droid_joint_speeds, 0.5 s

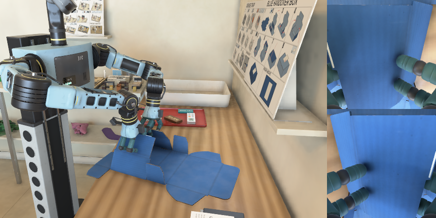R joints 92 35 -107 104 93 -61 -23, 444 -57 81, 0 24 -97, 1 97 24, 34, tips 19 -25 110, 19 25 109, -19 25 110, -19 -25 110. L joints 65 36 -75 104 76 -81 -26, 446 57 81, 0 -25 -97, 1 97 -25, 33, tips 19 25 110, 19 -24 110, -19 -24 110, -19 24 110. Torso joints 690. Base. Camera 932 -855 592, -39 85 -35, 91 42 1

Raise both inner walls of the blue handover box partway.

[0.24, 0.71, -0.14, 0.43, 0.04, -0.16, -0.30, 0.70, 0.000, 0.000, 0.000, 0.000, 0.000, 0.000, 0.000, 0.000, 0.000, 0.000, 0.000, 0.000, 0.02, 0.70, 0.10, 0.42, 0.22, -0.07, -0.26, 0.70, 0.000, 0.000, 0.000, 0.000, -0.002, 0.000, 0.000, 0.000, 0.000, 0.000, 0.003, 0.000, -0.006, 0.000, 0.000, 0.000]
